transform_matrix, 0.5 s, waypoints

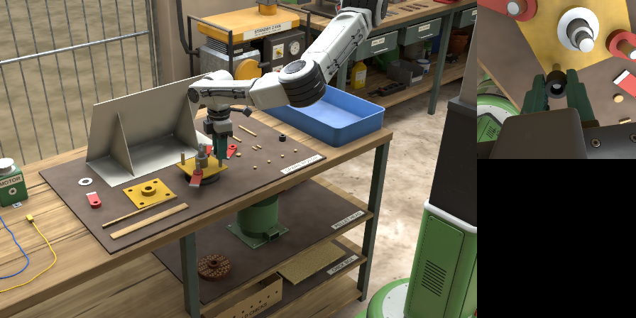R 535 361 98, 0 0 -100, 97 -26 0, 24. Base. Camera -629 1198 903, 68 -53 -50, -62 -78 -1
matrix: 0.257 0.967 -0.002 0.535 0.966 -0.257 0.003 0.361 0.003 -0.002 -1.000 0.098; gripper: 0.024
base: 0.000 0.000 0.000

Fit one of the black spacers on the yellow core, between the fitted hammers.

matrix: 0.257 0.966 0.003 0.535 0.966 -0.257 0.002 0.361 0.003 0.002 -1.000 0.065; gripper: 0.013
